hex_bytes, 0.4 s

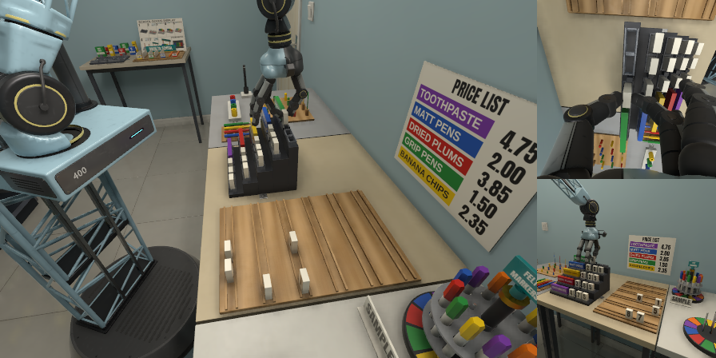R 38 310 737, 7 100 0, -98 7 -16, 9, tips 0 -16 176, 30 95 177, 0 16 178, -30 95 176. Base. Camera 525, -2 61 79, 100 3 0

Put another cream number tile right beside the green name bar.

7FD80187C800800800FFF800800800800800800800800800800800800800800800
